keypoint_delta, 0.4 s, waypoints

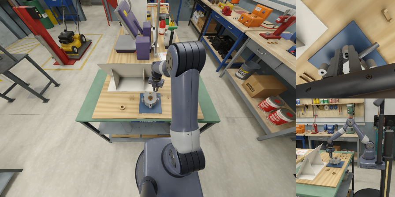R 61 616 527, 0 100 0, 91 0 -41, 14. Base. Head 0 54. Camera 714, 0 81 58, 100 0 0

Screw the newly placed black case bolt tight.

R492500500500500471500500527 B500500500
